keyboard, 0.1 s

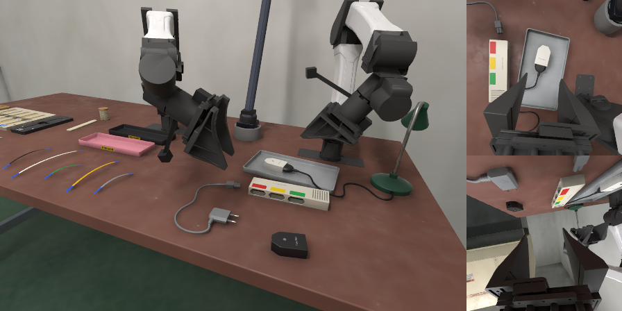R -8 222 472, 86 47 -18, 20 1 98, 66. L 197 206 618, -48 84 24, 44 0 90, 60. Camera 1135, 2 42 91, 100 -4 0

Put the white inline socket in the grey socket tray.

esc
